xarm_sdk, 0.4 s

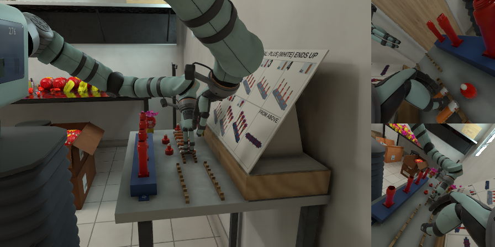R 520 -70 932, -24 1 -97, 4 100 0, 30, tips 13 18 105, 18 60 105, 4 61 105. L 523 120 812, 0 0 -100, 0 100 0, 22, tips 13 -22 104, 18 -57 106, 3 -57 106. Base. Camera 405 -629 1107, 14 95 -28, 99 -15 0
right.set_servo_cartesian([519.7, -70.4, 932.0, -179.9, -13.7, 177.4])
right.set_gripper_position(321)
right.move_thumb(13.0, 17.6, 104.5)
right.move_index(18.1, 60.5, 105.3)
right.move_middle(3.9, 60.8, 105.4)
left.set_servo_cartesian([522.9, 120.3, 812.3, 179.9, 0.0, 179.8])
left.set_gripper_position(232)
left.move_thumb(12.7, -22.3, 104.2)
left.move_index(18.2, -56.7, 105.9)
left.move_middle(3.3, -57.0, 105.5)
base.move(0.0, 0.0, 0.0)

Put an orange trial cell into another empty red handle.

right.set_servo_cartesian([519.7, -70.3, 932.1, -179.9, -13.7, 177.4])
right.set_gripper_position(320)
right.move_thumb(13.1, 17.0, 104.6)
right.move_index(18.1, 60.0, 105.4)
right.move_middle(3.9, 60.4, 105.4)
left.set_servo_cartesian([522.5, 121.0, 798.4, 179.9, 0.1, 179.8])
left.set_gripper_position(98)
left.move_thumb(12.7, -28.3, 104.2)
left.move_index(18.2, -48.1, 105.3)
left.move_middle(3.3, -51.0, 104.5)
base.move(0.0, -0.1, 0.0)
